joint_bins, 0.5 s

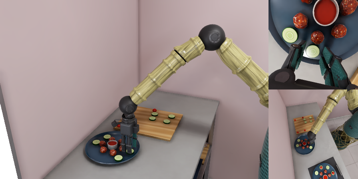R joints 135 -1 23 91 -20 -48 37, 792 -10 844, -1 0 -100, -10 -99 0, 48. Torso joints 481. Base. Camera 383 1049 1659, 31 -86 -41, -94 -33 -1

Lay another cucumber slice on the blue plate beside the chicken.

147 154 116 156 118 132 117 109 128 128 128 128
